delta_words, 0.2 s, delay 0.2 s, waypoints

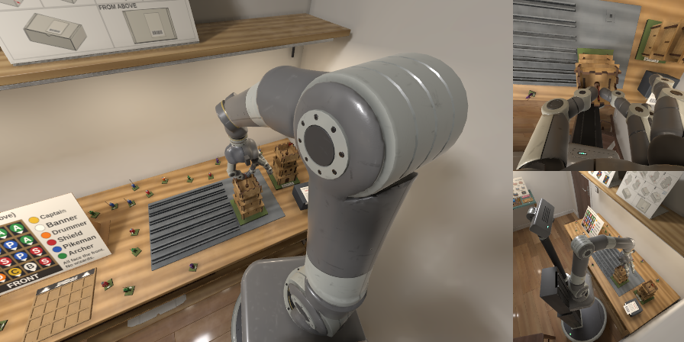R -45 562 453, 6 100 2, 91 -6 42, 1, tips 0 -13 176, 30 95 176, 0 11 178, -30 95 176. Base. Camera 1646, 0 77 64, 100 0 0

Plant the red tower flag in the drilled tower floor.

R right 0 tipleft 1 open 23t500489500i500521487m500511500r500523486 B500500500
